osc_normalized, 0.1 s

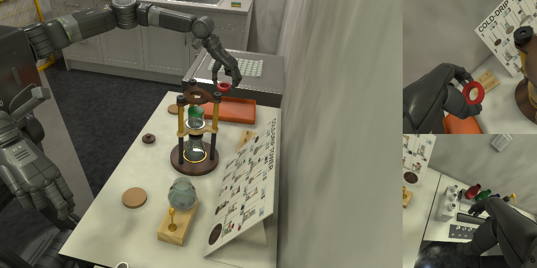R 400 -268 343, 0 0 -100, 94 -34 0, 69, tips 16 5 124, 21 90 125, 4 89 125, -10 40 66, -21 39 60. L 619 433 278, 0 -1 -100, -99 15 0, 49, tips 18 -14 125, 24 -80 126, 3 -78 124, -10 -40 66, -21 -39 60. Base. Camera 754 -564 803, -17 78 -61, 97 24 4

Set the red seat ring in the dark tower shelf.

[0.000, 0.000, 0.000, 0.000, 0.000, 0.000, -0.44, 0.000, 0.000, 0.000, 0.000, 0.000, 0.000, 0.000, 0.000, 0.000, 0.000, 0.000, 0.000, 0.000, 0.000, 0.000, -0.038, -0.079, 0.105, -0.002, 0.001, -0.101, 0.28, 0.000, 0.000, 0.000, 0.000, 0.000, 0.000, 0.000, 0.000, 0.000, 0.000, 0.000, 0.000, 0.000, 0.000, 0.000, 0.000, 0.000, 0.000]
